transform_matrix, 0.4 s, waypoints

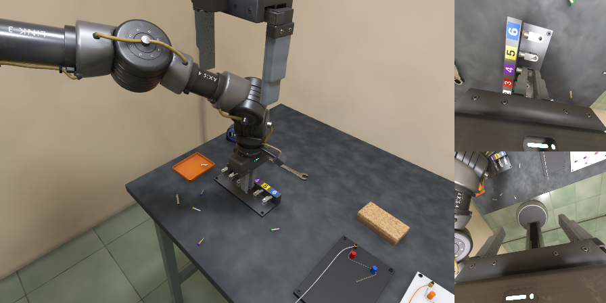R 451 -70 1278, 0 0 -100, 0 -100 0, 110. L 641 91 850, 1 0 -100, -100 -10 -1, 13. Camera 238 -327 1420, 49 62 -62, 79 -61 1
right matrix: 1.000 0.001 0.000 0.451 0.001 -1.000 0.000 -0.070 0.000 0.000 -1.000 1.278; gripper: 0.110
left matrix: 0.098 -0.995 0.006 0.641 -0.995 -0.098 -0.001 0.091 0.002 -0.006 -1.000 0.850; gripper: 0.013

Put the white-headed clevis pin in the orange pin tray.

left matrix: 0.099 -0.995 0.006 0.641 -0.995 -0.099 -0.001 0.091 0.002 -0.006 -1.000 0.849; gripper: 0.000
